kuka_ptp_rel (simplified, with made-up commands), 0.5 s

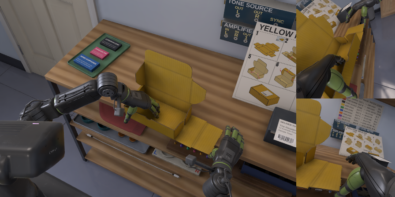R joints 19 62 -37 119 -4 -39 93, 537 -259 793, 59 32 -74, 80 -24 54, 96, tips 15 -12 123, 22 105 124, 4 106 126, -13 107 122, -28 104 102. L joints 58 25 -52 99 57 -81 8, 506 38 799, -2 4 -100, -66 75 4, 96, tips 15 12 123, 21 -106 124, 4 -107 125, -13 -107 122, -28 -104 103. Torso joints 269. Base. Camera -51 -345 1704, 55 34 -76, 47 -88 -6

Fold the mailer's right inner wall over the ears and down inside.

R: PTP_REL {A1 20.81, A2 2.99, A3 -9.99, A4 -6.02, A5 40.69, A6 2.39, A7 -16.68}
R: SET_thumb({thumb_x 1.3, thumb_y -0.1, thumb_z 0.2})
